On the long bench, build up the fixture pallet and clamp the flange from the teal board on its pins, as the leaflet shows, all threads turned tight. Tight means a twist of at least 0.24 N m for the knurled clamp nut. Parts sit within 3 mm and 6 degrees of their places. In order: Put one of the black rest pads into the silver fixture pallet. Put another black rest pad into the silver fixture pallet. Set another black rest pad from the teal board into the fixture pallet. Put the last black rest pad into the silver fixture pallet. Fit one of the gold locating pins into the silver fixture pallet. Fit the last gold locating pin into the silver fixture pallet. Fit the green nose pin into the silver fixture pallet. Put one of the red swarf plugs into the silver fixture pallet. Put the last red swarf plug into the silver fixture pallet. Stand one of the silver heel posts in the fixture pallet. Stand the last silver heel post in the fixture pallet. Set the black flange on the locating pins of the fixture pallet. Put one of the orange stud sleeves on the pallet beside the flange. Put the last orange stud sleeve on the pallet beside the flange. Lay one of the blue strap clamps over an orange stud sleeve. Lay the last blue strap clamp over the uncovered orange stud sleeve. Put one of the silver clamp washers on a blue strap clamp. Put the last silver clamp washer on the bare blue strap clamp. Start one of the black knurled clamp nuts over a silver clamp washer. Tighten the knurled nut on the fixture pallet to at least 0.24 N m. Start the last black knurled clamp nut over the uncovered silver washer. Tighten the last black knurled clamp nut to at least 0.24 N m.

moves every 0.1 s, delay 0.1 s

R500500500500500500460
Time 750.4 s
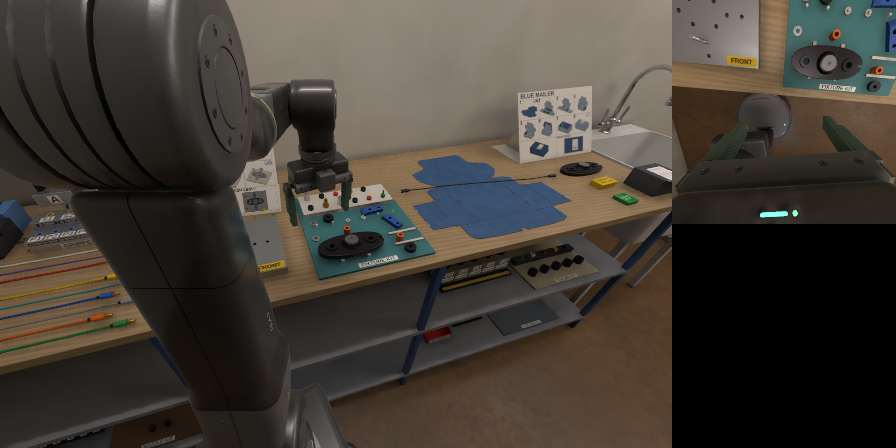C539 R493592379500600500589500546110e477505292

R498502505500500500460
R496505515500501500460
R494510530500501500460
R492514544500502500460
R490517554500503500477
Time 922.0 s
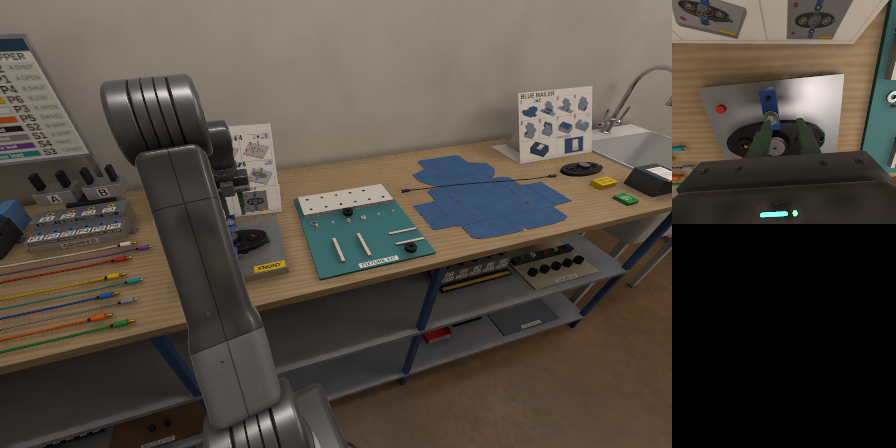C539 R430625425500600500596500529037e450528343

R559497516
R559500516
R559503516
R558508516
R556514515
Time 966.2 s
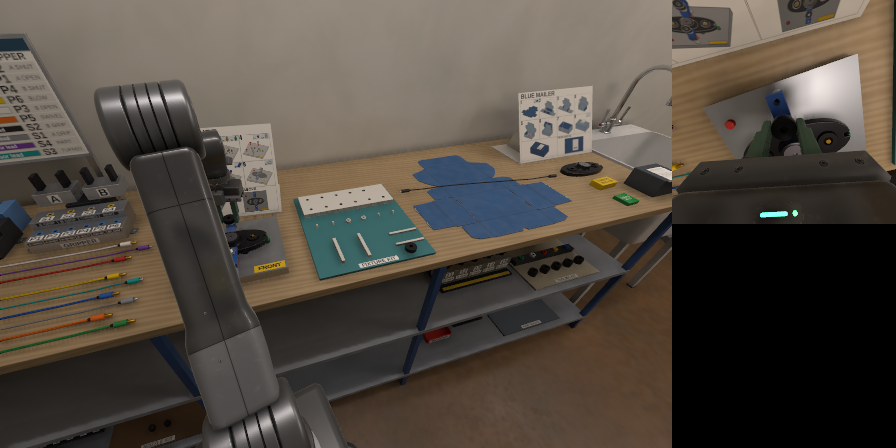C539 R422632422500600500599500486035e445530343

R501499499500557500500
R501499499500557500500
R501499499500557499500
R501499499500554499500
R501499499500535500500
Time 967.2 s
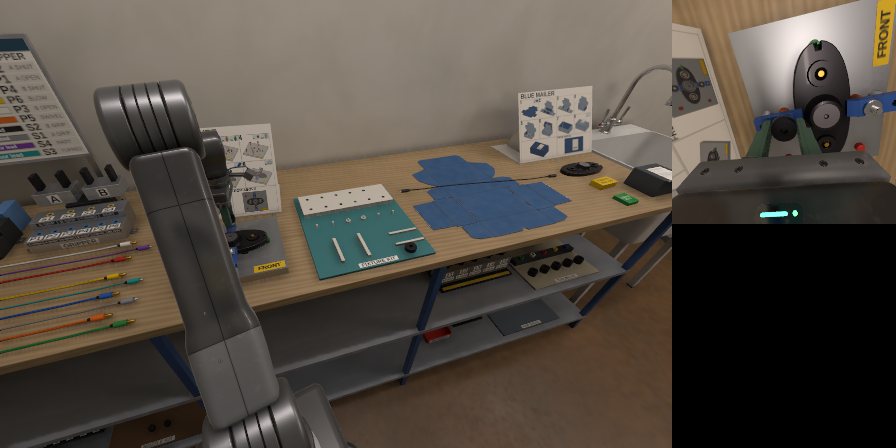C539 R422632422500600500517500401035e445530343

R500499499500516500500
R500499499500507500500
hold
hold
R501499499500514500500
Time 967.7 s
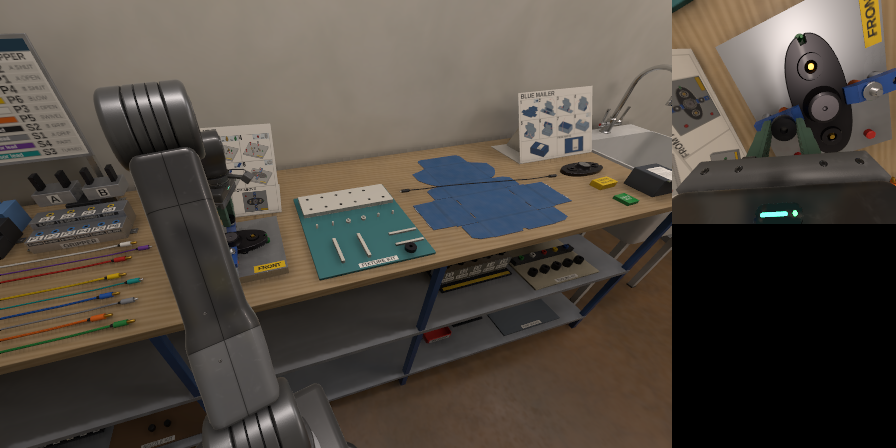C539 R422632422500600500499500400034e445530343

R501499499500523500500
R501499499500518500500
hold
R500499499500504500500
hold
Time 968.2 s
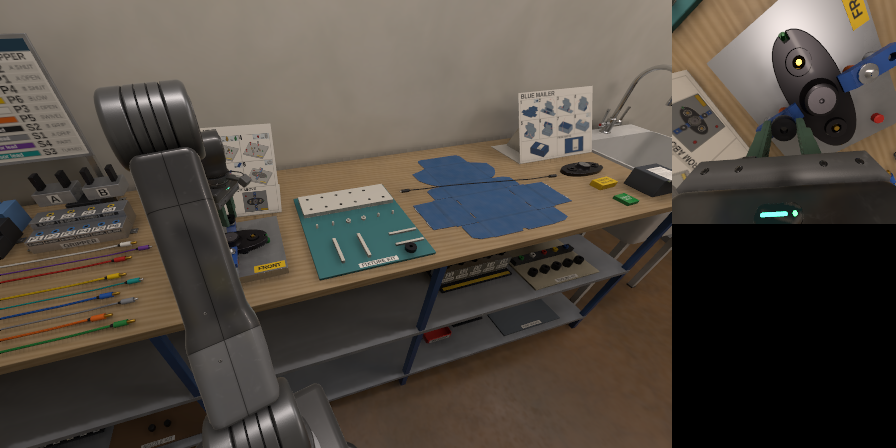C539 R422632422500600500479500402034e445530343

hold
R500499499500503500510
R500499499500502500509
hold
hold
R501499499
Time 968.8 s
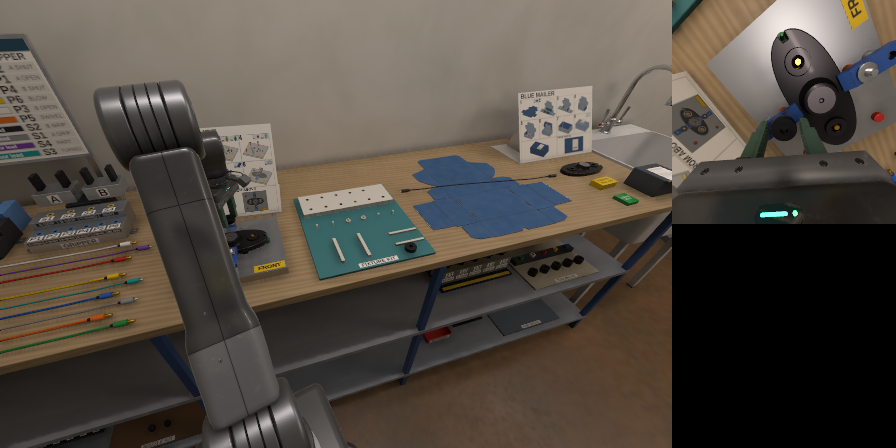C539 R422632422500600500478500402044e445530343

hold
hold
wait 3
R500491499
R501483499
R505484499
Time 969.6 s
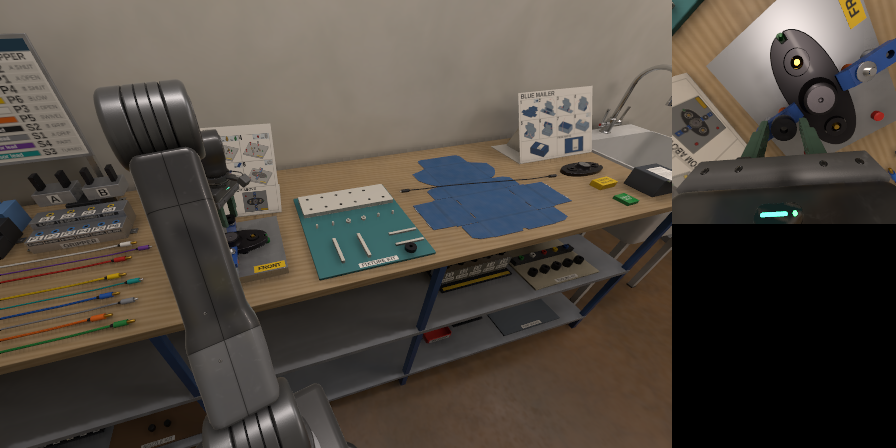C539 R422629422500600500477500403043e446529342

R513491498500500500506
R529495496500497500500
R544496495500492500500
R556497494500484500500
R562498493500478500500
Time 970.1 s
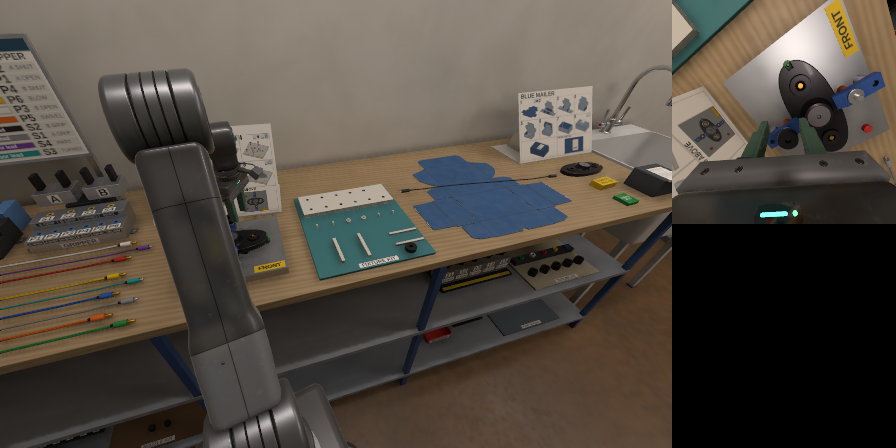C539 R434626421500600500482500402048e452525340

R565499493500474500500
R565500493500470500500
R565500493500467500500
R565499492500465499500
R565499492500464499500
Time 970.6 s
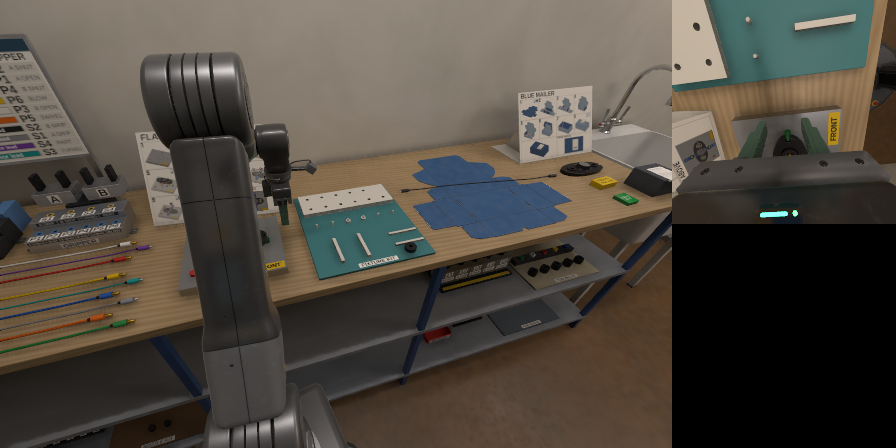C539 R467626418499600500532500405049e466521338

R564499493500462499500
R564499493500462500500
R564499493500462500500
R565499493500462499500
R565499493500463499500
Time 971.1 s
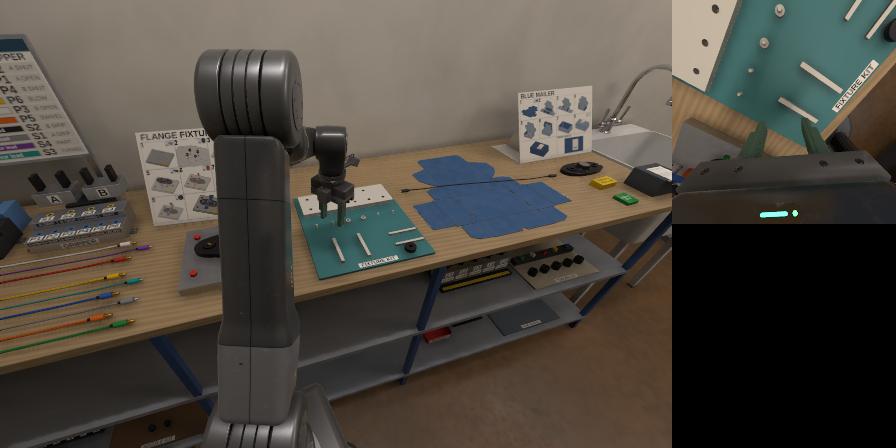C539 R502626415499600500585501447049e481520338

R564500492500466499500
R564501492500468499500
R564504492500470499500
R562508493500473500500
R555517494500479500500
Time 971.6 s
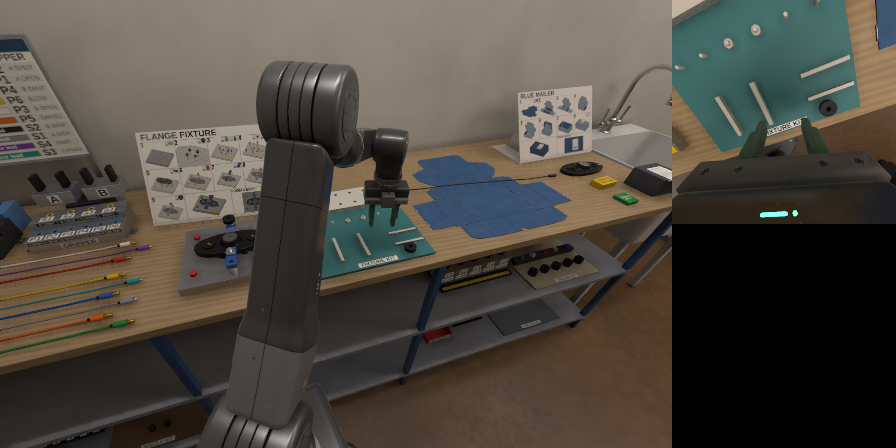C539 R537626412500600500600500507049e496524341

R546526495501486499500
R528527496501492499500
R511523497
R500514499500500499500
R499506499
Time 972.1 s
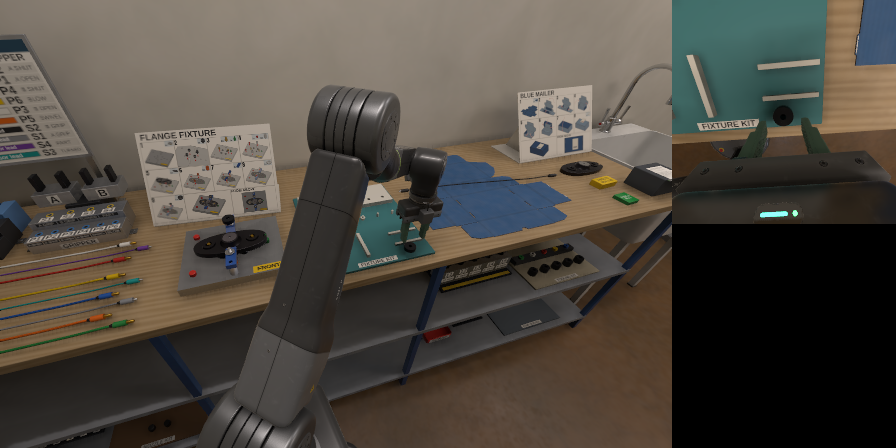C539 R557639410499600500595501530049e508533348

hold
hold
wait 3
R498499499
hold
hold
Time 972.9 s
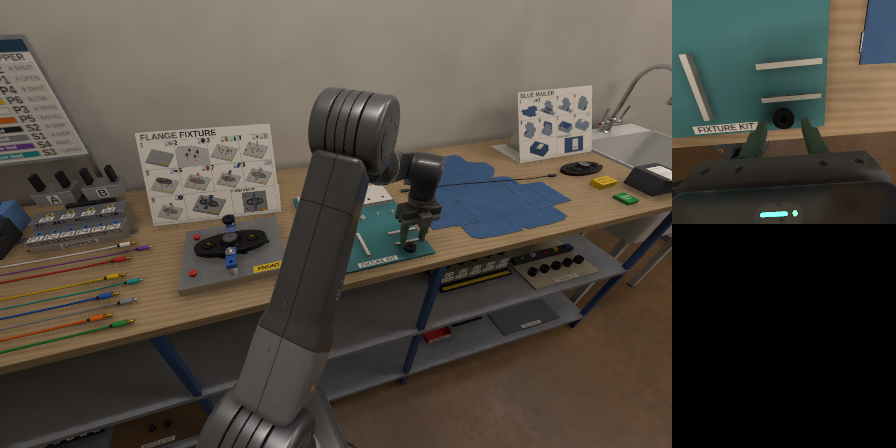C539 R556640410500600500596500529049e508533348

hold
R500508499
R500516499
R499518499
R499513499
R499507499
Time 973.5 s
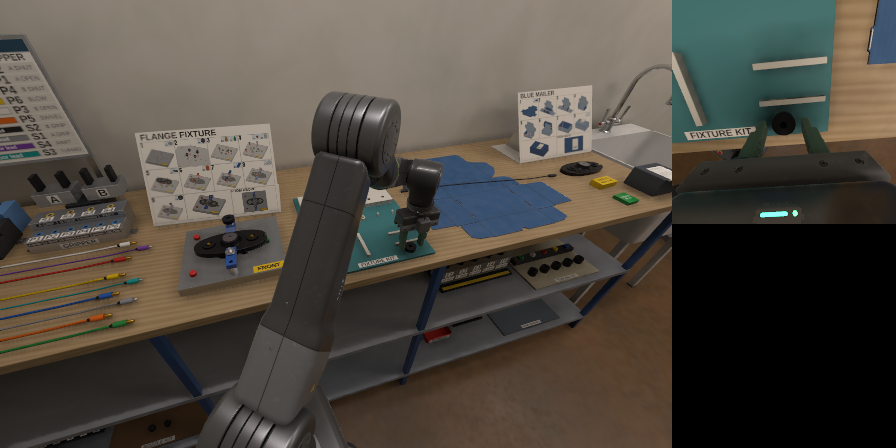C539 R556646410500600500596500529049e509535350

hold
hold
R500499499500500500475
hold
hold
R499499499
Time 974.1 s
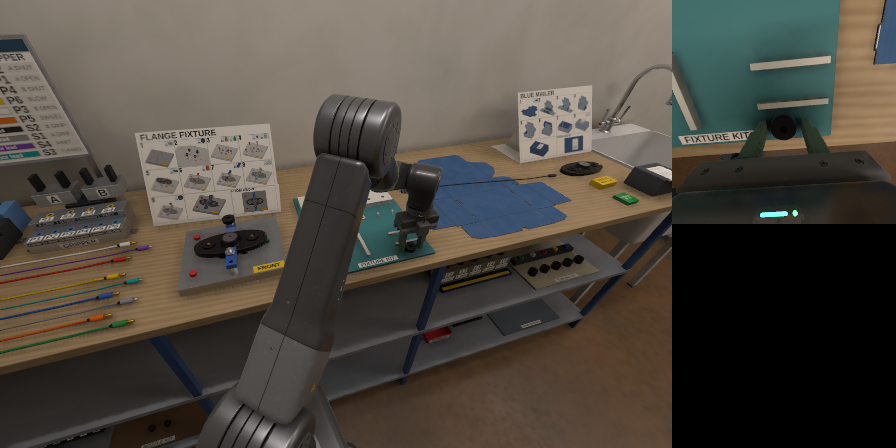C539 R556648410500600500596500529034e509536351

hold
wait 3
R499488499
R497474499500498500500
R488458497500491500500
R475449496500482500500
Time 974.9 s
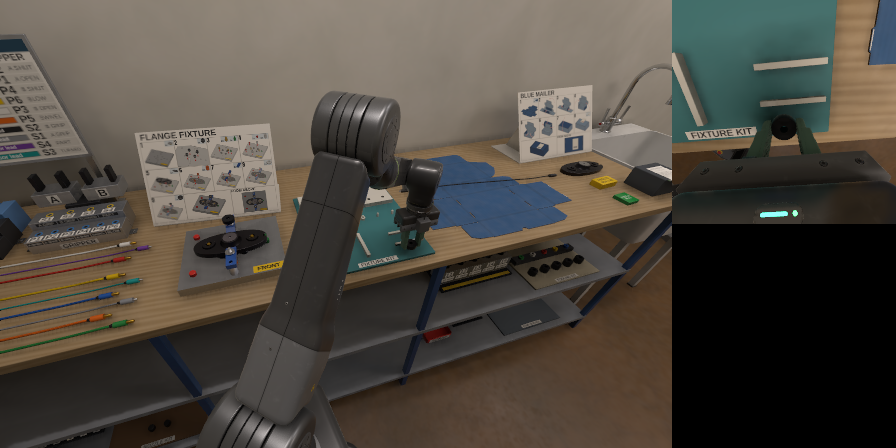C539 R556643410500600500595500530034e508534348

R458453494500471500500
R446465491500462500500
R438477490500456500500
R435486490500452500500
R436494491500450501500
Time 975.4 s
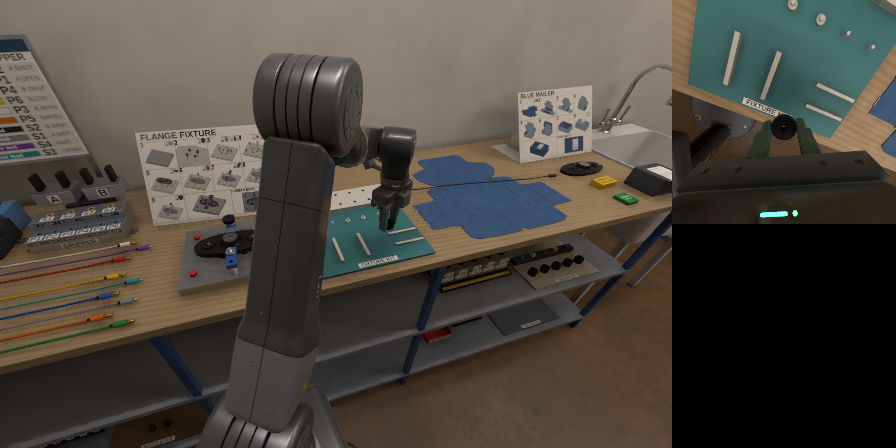C539 R533622407500600500564500577034e493520335

R438498491500449501500
R440499491500449500500
R441499490500449500500
R441499490499449501500
R441499491500449501500
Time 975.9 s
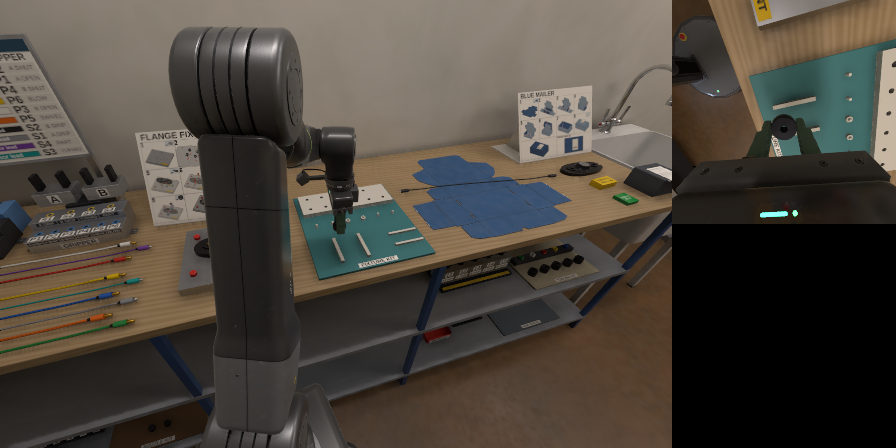C539 R497621402500600500466500594034e477513325

R440499491500449500500
R438499491500450500500
R435500490500450501500
R433500490500452501500
R433500489500456501500
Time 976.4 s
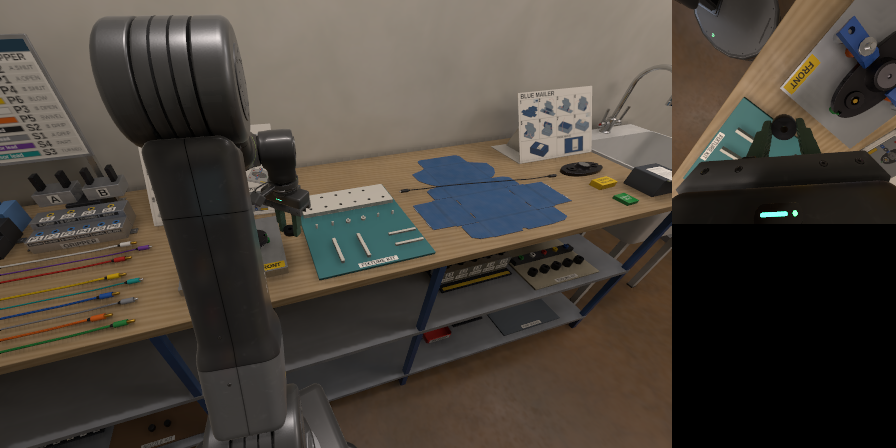C539 R468621398501600500407501536034e468512320

R433501490500461501500
R439504491500472501500
R448507492500482501500
R467510495500492501500
R484512498
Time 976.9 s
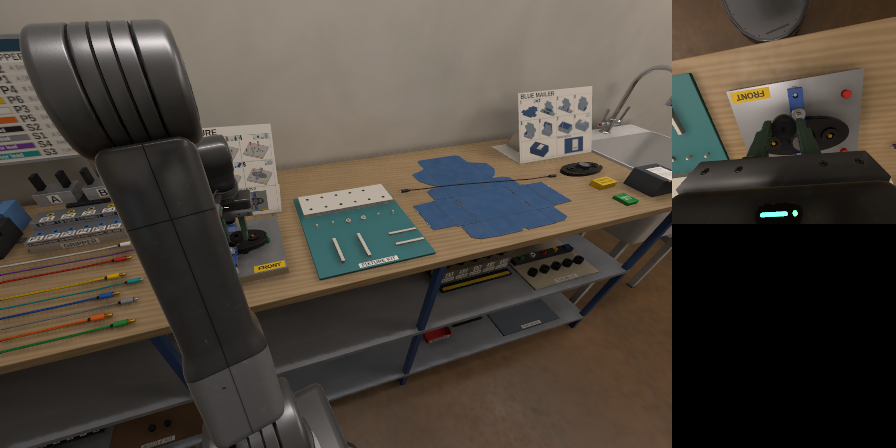C539 R435623392501600500403501475034e457513318

R496509500
R500504500500500500500
hold
hold
hold
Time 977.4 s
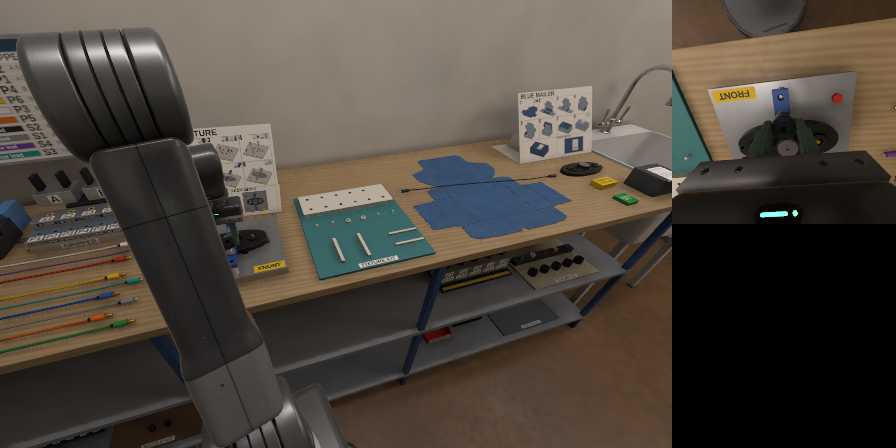C539 R431627392500600500404500473034e455514320

hold
hold
R502499499
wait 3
R500502499
R500506499
R500507499
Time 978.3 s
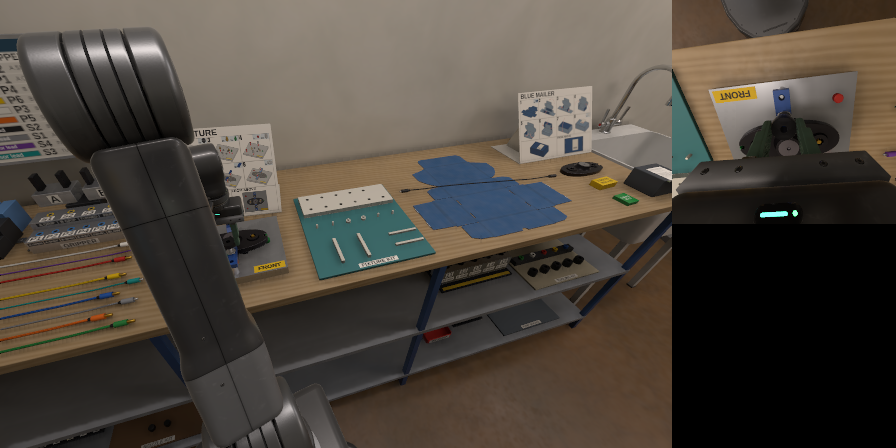C539 R431628392500600500404500474034e454515321

R501506499
R501504499
hold
hold
R501501499500525500500
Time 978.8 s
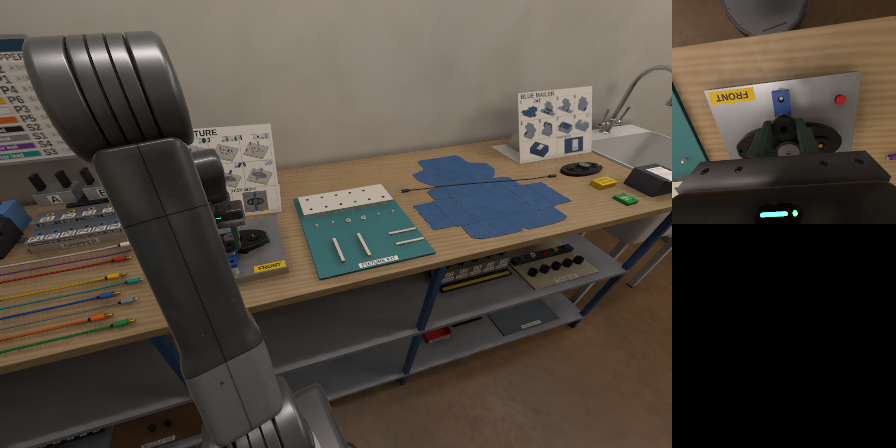C539 R431630392500600500404500474034e454515322

R501501499500550500500
R501501499500560500500
R501501499500560500500
R501501499500561500500
R501501499500561500500
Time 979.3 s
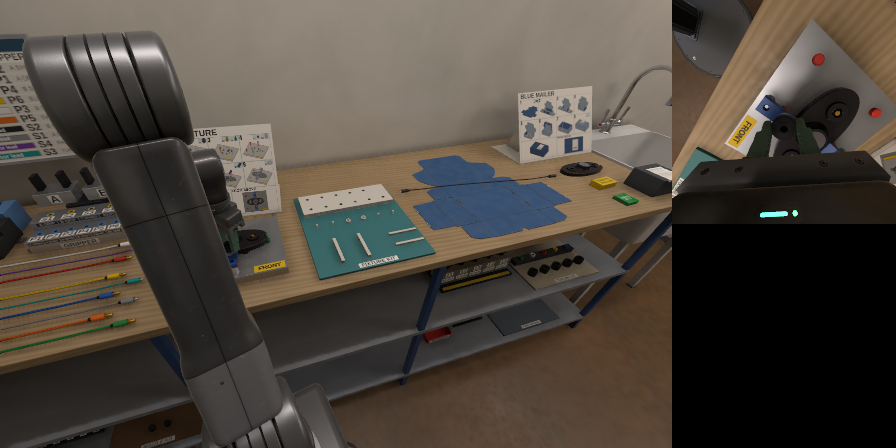C539 R431630392500600500427500568034e454515322

R501501499500561500500
R501501499500561500500
R501501499500561500500
R501501499500561500500
R501501499500561500500
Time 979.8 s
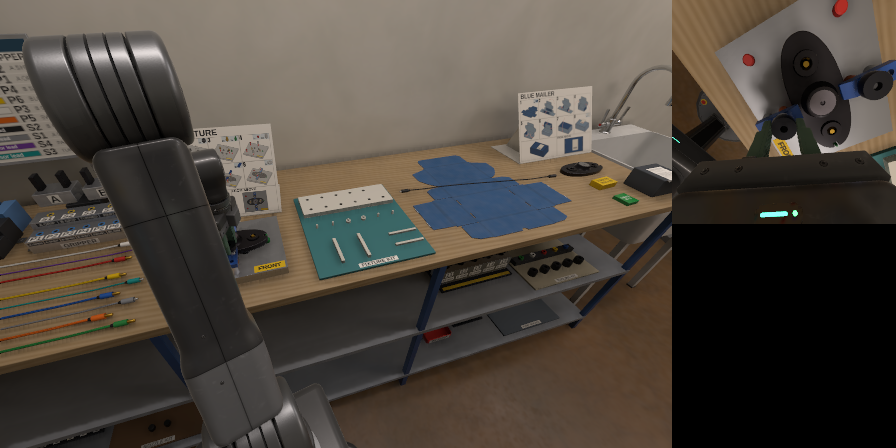C539 R431630392500600500518500598034e454515322

R501501499500561500500
R501501499500561500500
R501501499500561500500
R501501499500561500500
R501501499500561500500
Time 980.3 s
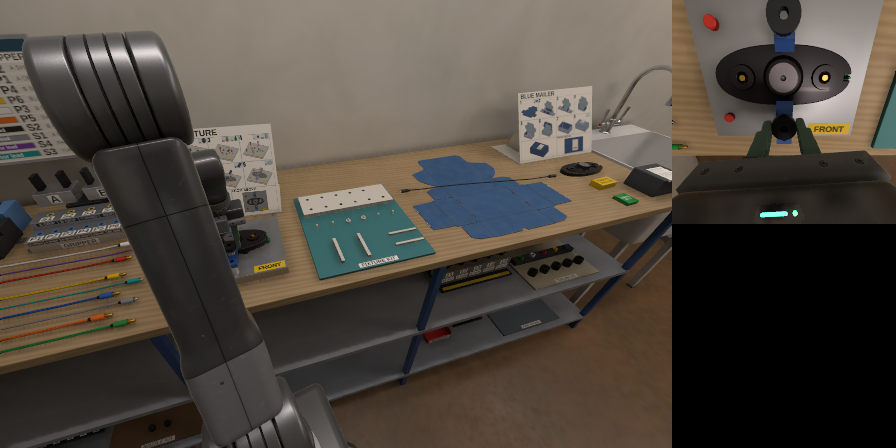C539 R431630392500600500596500527034e454515322

R501501499500561500500
R501501499500560500500
R501501499500560500500
R501501499500561500500
R501501499500561500500
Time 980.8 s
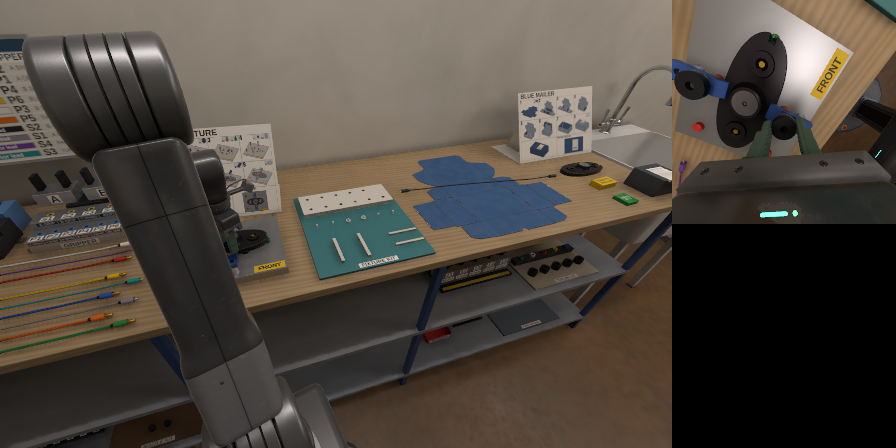C539 R431630392500600500567500426034e454515322

R501501499500561500500
R501501499500561500500
R501501499500561500500
R501501499500561500500
R501501499500557500510
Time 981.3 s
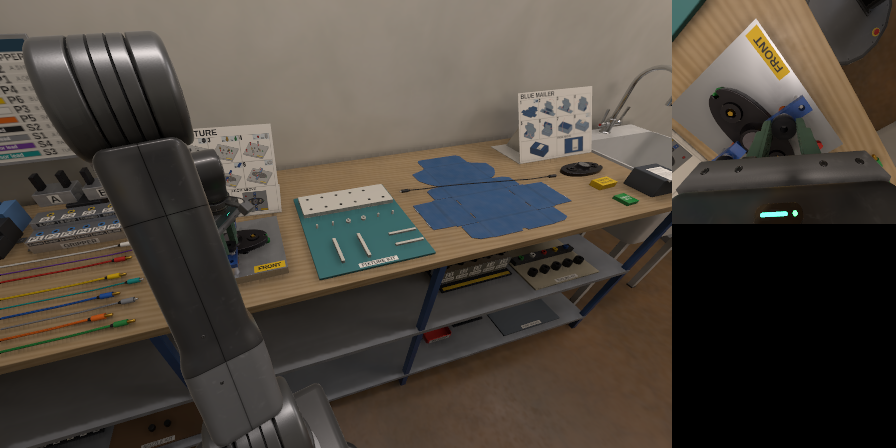C539 R431630392500600500463500407034e454515322

R501501499500536500509
R501501499500514500500
hold
hold
hold
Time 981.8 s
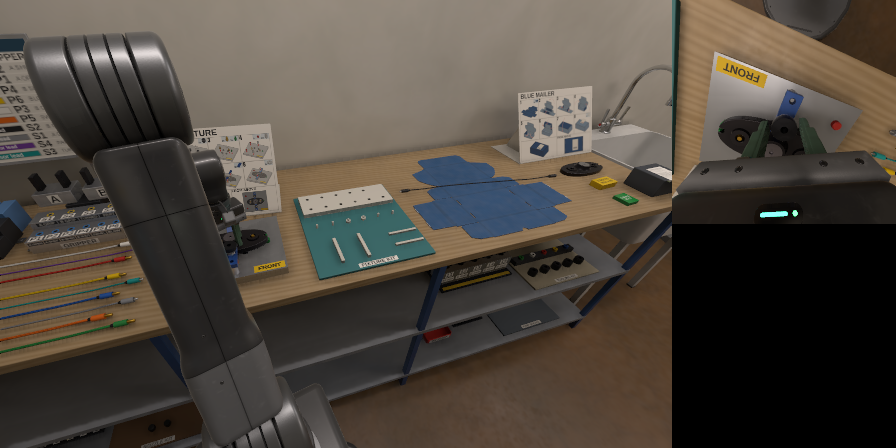C539 R431631392500600500427500431043e454515322

R500499499500496500500
R500499499500475500500
R500500499500453500500
R501500499500442500500
R501499499500440500500
R501499499500440500500
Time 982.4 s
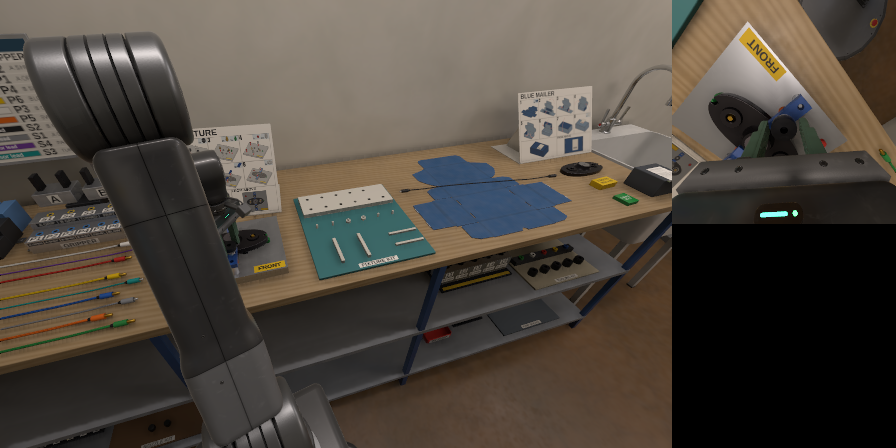C539 R431631392500600500476500403043e454515322

R500499499500439500500
R500500499500439500500
R500499500500440500500
R501499499500440500500
R501499499500440500500
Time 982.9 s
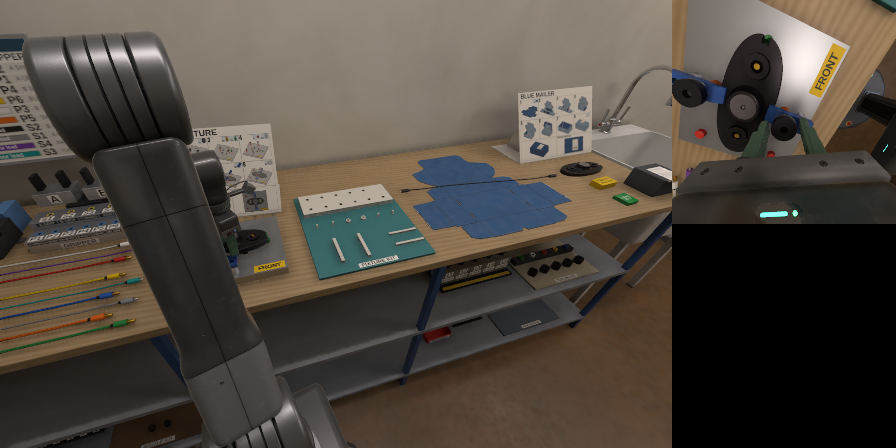C539 R431631392500600500577500436043e454515322

R501500499500439500500
R500500499500439500500
R500499499500440500500
R500499499500440500500
R501499499500440500500
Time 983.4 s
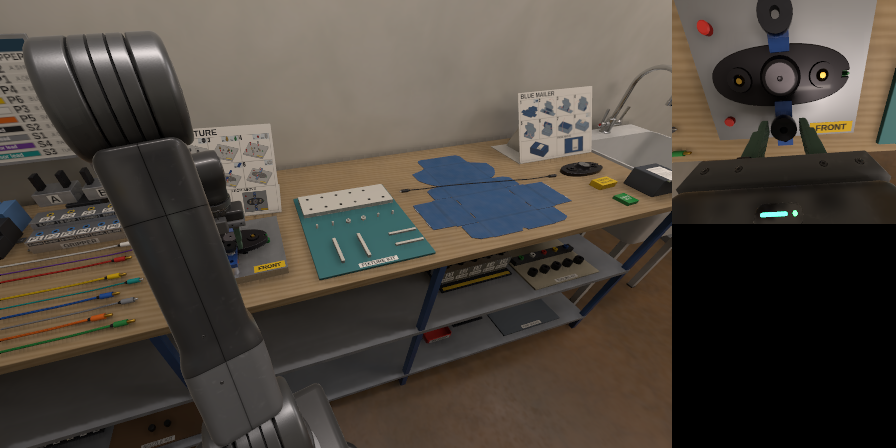C539 R431631392500600500586500551043e454515322

R501500499500439500500
R500499499500439500500
R500499499500440500500
R500499499500440500500
R501500499500439500500
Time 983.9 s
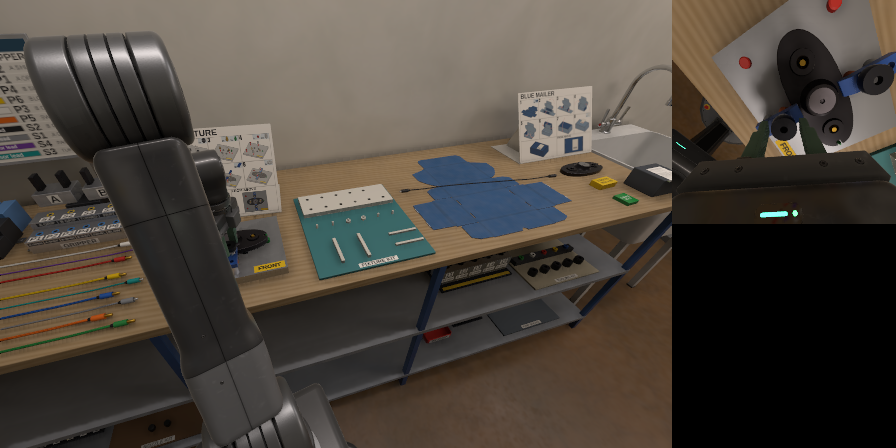C539 R431631392500600500491500600043e454515322

R501500500501439500500
R501499499501440500500
R500499499500440500500
R500499499500440500500
R500500499500440500500
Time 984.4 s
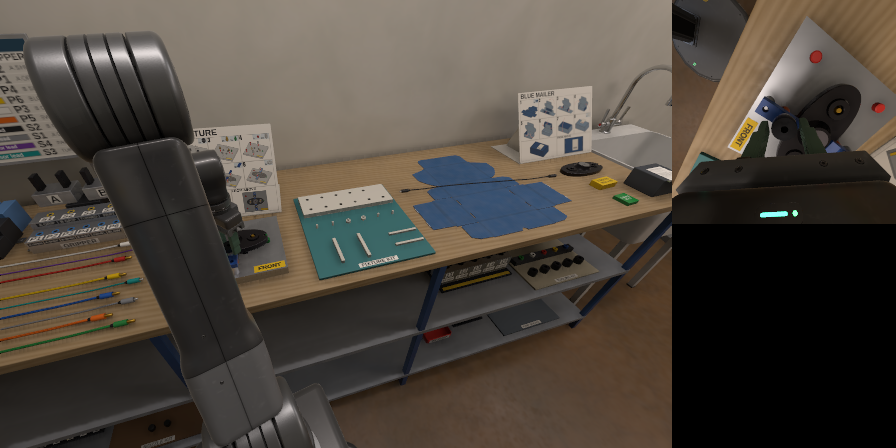C539 R431631392500600500411500546043e454515322

R501499499500443500481
R501499499500464500500
hold
R500500499500498500500
hold
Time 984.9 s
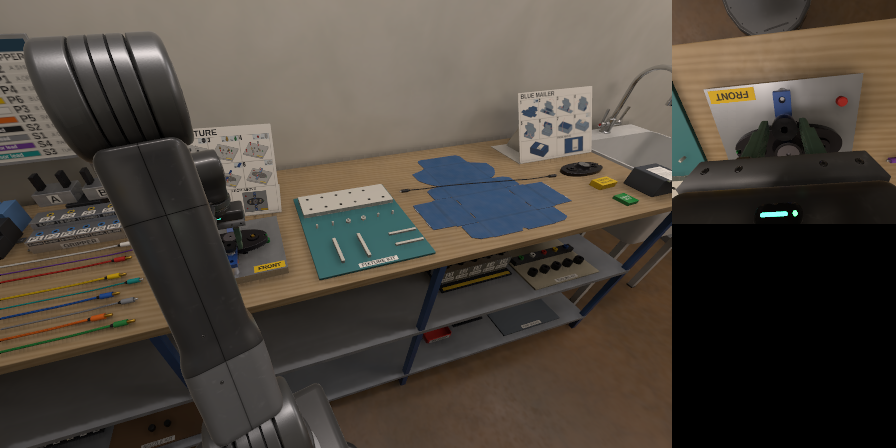C539 R431631392500600500404500471035e454515322

hold
hold
hold
R501500499500525500500
R501500499500550500500
R501500499500560500500
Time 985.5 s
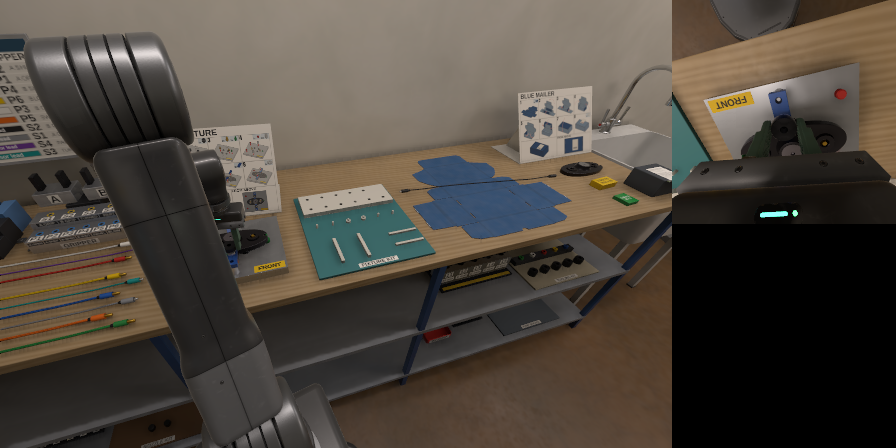C539 R431631392500600500400500506035e454515322

R501500499500560500500
R501500499500560500500
R501500499500561500500
R501500499500561500500
R501500499500561500500
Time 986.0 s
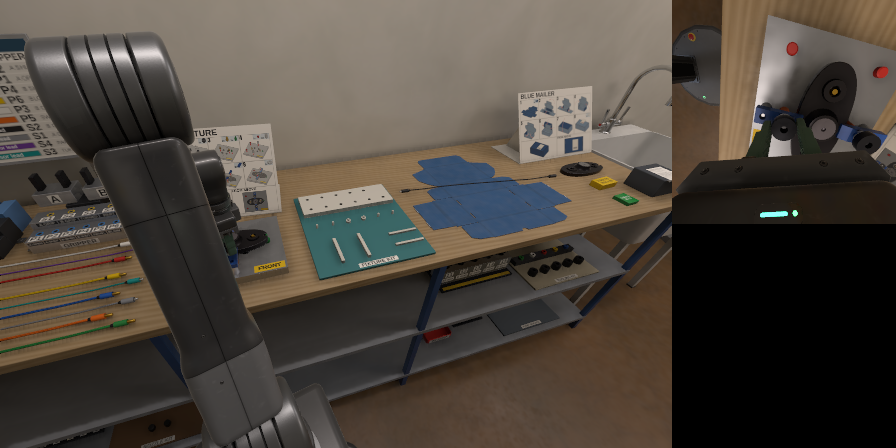C539 R431631392500600500462500592035e454515322

R501500499500560500500
R501500499500560499500
R501500499500561499500
R501500499500561500500
R501500499500560500500
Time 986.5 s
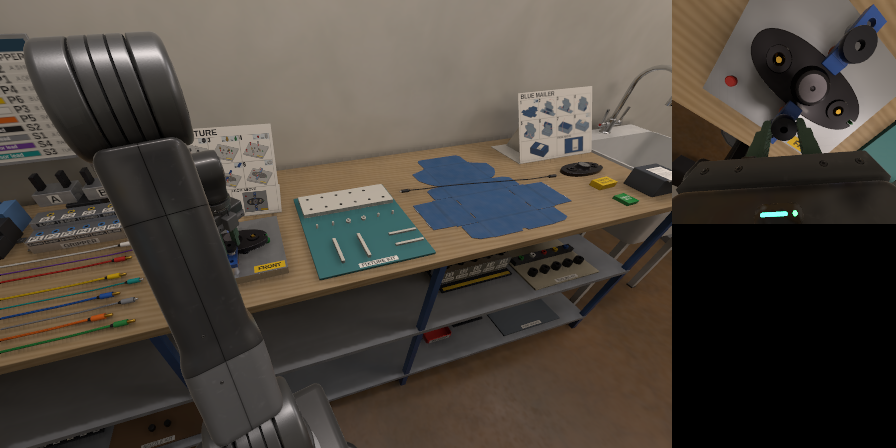C539 R431631392500600500558500581035e454515322

R501500499500560500500
R501500499500561500500
R501500499500561500500
R501500499500560500500
R501500499500560500500
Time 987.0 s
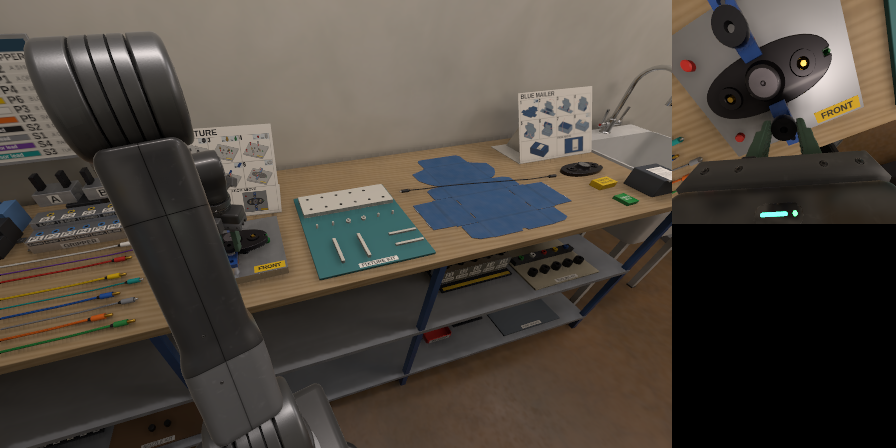C539 R431631392500600500596500473035e454515322

R501500499500561500500
R501500499500561500500
R501500499500560500500
R501500499500560500500
R501500499500561500500
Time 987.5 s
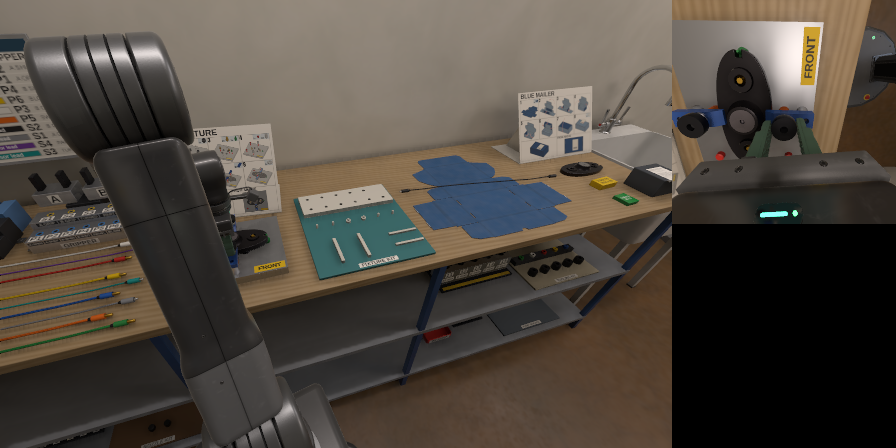C539 R431631392500600500529500404035e454515322

R501500499500561500500
R501500499500560500500
R501500499500556500510
R501500499500536500508
R501500499500514500500
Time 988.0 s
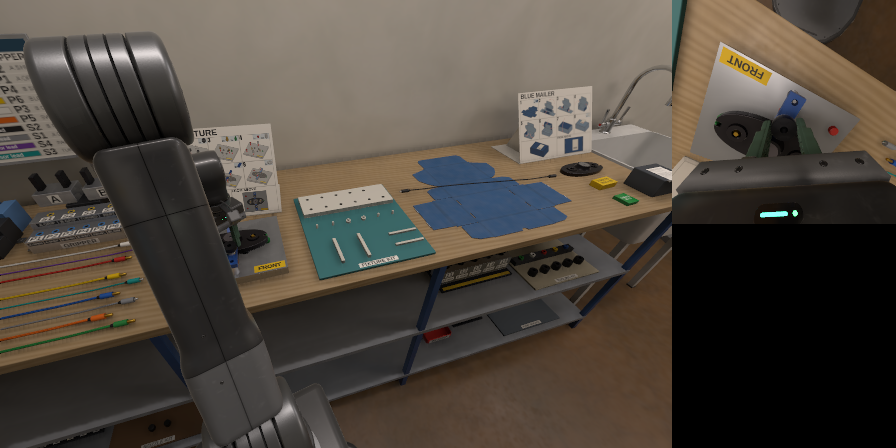C539 R431631392500600500429500430045e454515322

hold
R500499500500495500500
R500499500500474500500
R500499499500453500500
R500499499500442500500
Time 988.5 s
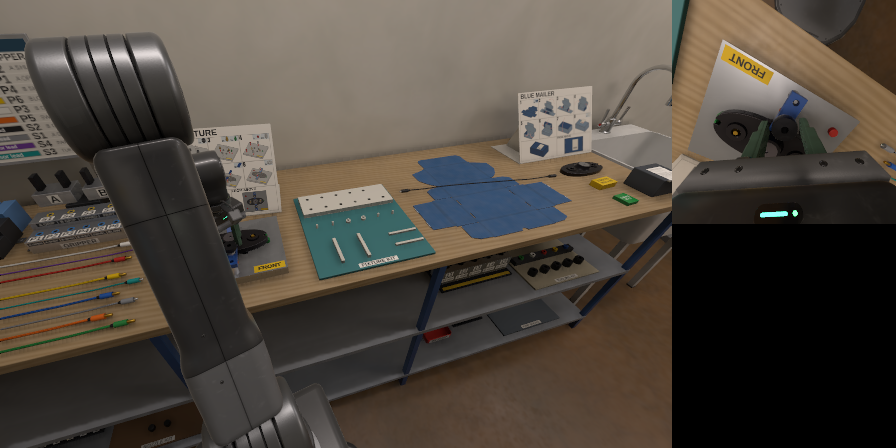C539 R431631392500600500446500416043e454515323

R501499499500440500500
R501499499500440500500
R501499499500439500500
R500499499500439500500
R500500499500440500500
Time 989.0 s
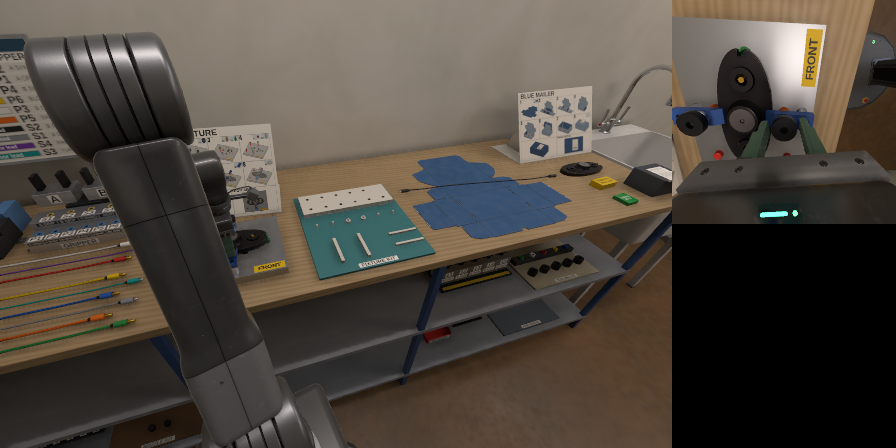C539 R431631392500600500552500415043e454515322

R500500499500440500500
R501499499500439500500
R501499499500439500500
R500499499500440500500
R500500499500440500500
